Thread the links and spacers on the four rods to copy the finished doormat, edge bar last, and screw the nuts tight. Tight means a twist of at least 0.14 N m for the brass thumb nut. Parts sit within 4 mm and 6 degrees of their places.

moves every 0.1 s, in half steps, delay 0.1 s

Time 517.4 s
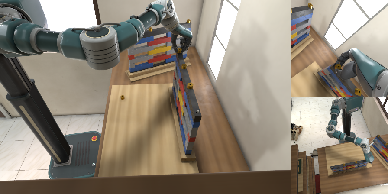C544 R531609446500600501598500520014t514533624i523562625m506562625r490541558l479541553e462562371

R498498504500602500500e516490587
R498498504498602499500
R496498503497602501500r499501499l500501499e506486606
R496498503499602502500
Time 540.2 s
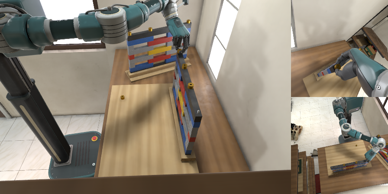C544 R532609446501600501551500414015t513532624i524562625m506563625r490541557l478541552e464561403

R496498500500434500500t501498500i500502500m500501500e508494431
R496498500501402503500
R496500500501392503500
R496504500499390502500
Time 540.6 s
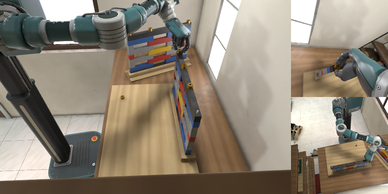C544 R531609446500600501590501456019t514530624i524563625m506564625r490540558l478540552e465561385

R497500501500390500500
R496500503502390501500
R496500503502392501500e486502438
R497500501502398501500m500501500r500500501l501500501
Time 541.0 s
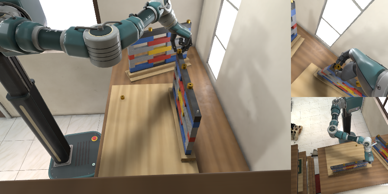C544 R531609446499600499595501532019t514530624i524563625m506564625r490540558l478540552e462563368

R499496502502406501500e495508481
R499498502502410501500
R499498502502412501500r500500501
R497500501502412501500t500499500i500501500r500500502l500500501
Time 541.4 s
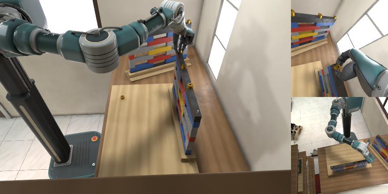C544 R531609446499600499556501583020t514530624i524564625m506565625r490540559l479540553e461565367

R497500501502432501500l500500502
R496500503503464499500m500501500r500500502l500499502
Ri500501500r500500502l501498503
Rr500500502
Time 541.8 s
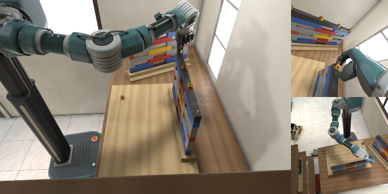C544 R531609446500600500527500596022t514528624i524565625m506565625r490540561l479539556e463568372

Rr500500502l500500502
Rr500500502
Rt501498500i500502500m500501500r500500502l500500501
R499500502500510500500r500500502l500500502
R500502500501516498500t501501500i500498500m500498500r500500502
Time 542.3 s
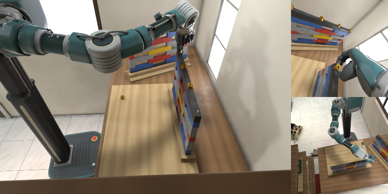C544 R531609446500600500528500596024t515528624i524566625m506566625r490540564l479539558e462568372

R498502499501514498500t500503500m500495500
Ri500496500
Rt500503500i500496500m500495500
Rm500495500
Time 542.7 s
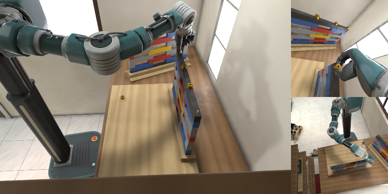C544 R531609446500600501536499593018t515530624i524563625m506562625r490540566l478539560e462568370

Rt500499500i499501500m500499500
Rt501510498i499496499m500496498r500500499l501500499
Rt502522493i498490497m500491495r500500497l501500497
hold
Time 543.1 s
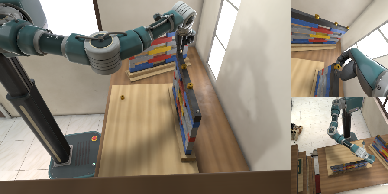C544 R531609446500600501536499593014t515532624i524562625m506560625r490540565l479539558e462568370

R496498503t502520493i498489497m499489496r500500497l501500497
R496498503500502500500i498489496m499489495r500500497l501501497
R496498503500512500500t502521492r500500497
R497498501500524500500t502522492i498489496r500500497l500500498e496492486
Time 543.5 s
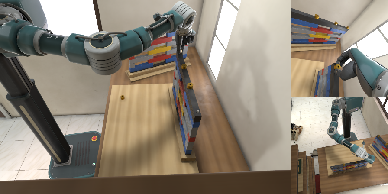C544 R531609446500600501539499592013t515532624i524561625m506559625r490540561l479540555e462568369

R496498500498530499500t502523491r500500497l500500498
R497498501498530499500t503523491i498489496m500488495l500500498
R497498501500532500500i498488496r499501498l500501498
R497498501500532500500t504524491m499487494
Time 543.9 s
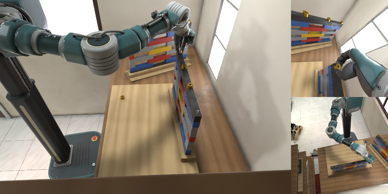C544 R531609446500600500558500582013t514532624i524561625m507560625r490540558l479540552e461566366

R496498503501532498500r500501499l500501499
R496498503498530499500t504525490m499486493r500502499l500501499e499484497
R497498501500530500500i498488495m499486493
R497498501500530500500t506526489i498487495
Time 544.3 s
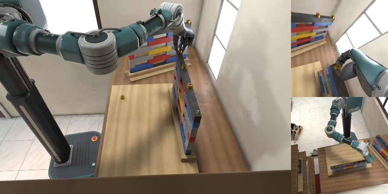C544 R531609446500600501574499567013t513532624i524560625m507560625r490542556l478541551e461563365

R496498500500520500500t506527489m499485493r500501499
Ri497487495
Rt507528488
R496498503i496486495m499485492
hold
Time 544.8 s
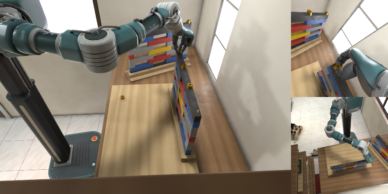C544 R531609445501600501580499561012t514533624i525560625m507560625r490543556l478541551e461563364

hold
hold
R495498504
hold
Rt508528488
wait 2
R496496503500514500500
R496496503500530500500
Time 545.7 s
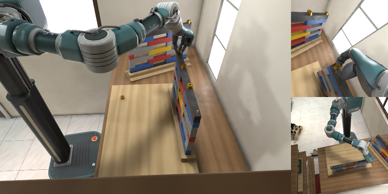C544 R531609445500600501580499560013t514533624i525561625m507560625r490543556l478541551e461562365

R496496503500536500500
R496496503500536500500
R496496503500536500500e505486516
R496496503500536500500
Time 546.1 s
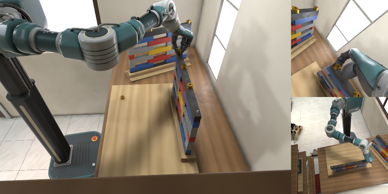C544 R531609445500600501592499539013t514533624i525561625m508560625r490543556l478541551e461560366

R495496504500524500500
Rt509528488m498484492
hold
hold
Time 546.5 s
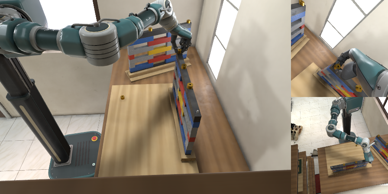C544 R531609445500600501596499526012t514533624i525560625m507560625r490543556l478541551e462559368

R496496503500508500500
R496496503500516500500
R496496503500520500500
R496496503500522500500
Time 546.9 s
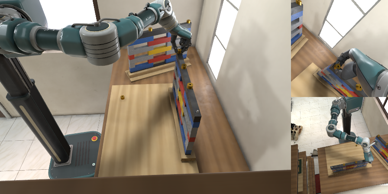C544 R531609445500600501598500520013t514533624i525560625m507560625r490543556l478541551e462559369

R496496503500522500500t510529487
R496496503500520500500
R496496503500520500500
R496496503500522500500
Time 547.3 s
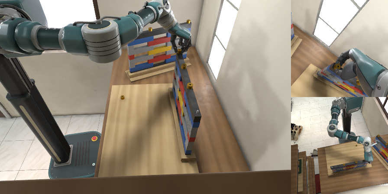C544 R531609445500600501600500506013t514533624i525561625m507560625r490543556l478541551e463559371

R496496503500522500500
R496496503498520499500
hold
R496496503500506500500t511528487i496485494
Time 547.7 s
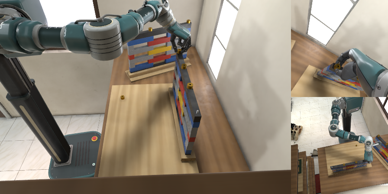C544 R531609445501600500600499492012t514533624i525561625m507560625r490543556l478541551e463559374

hold
hold
R496498503499514502500
R496498503499528502500
